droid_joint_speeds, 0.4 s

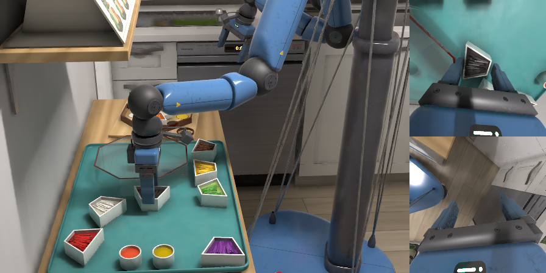R joints 12 -22 136 0 -93 108, 359 -275 916, 35 -8 -93, 81 -48 34, 94. L joints 50 16 82 0 -98 -36, 372 565 828, 0 0 -100, -23 97 0, 65. Torso joints 716. Base. Camera -9 1533 1479, 22 -87 -44, -97 -25 0

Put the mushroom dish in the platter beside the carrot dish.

[0.00, 0.00, 0.00, 0.00, 0.00, 0.00, 0.00, 0.00, 0.00, -0.04, 0.00, 0.04, 0.00, 0.49, 0.000, 0.000, 0.000, 0.000]
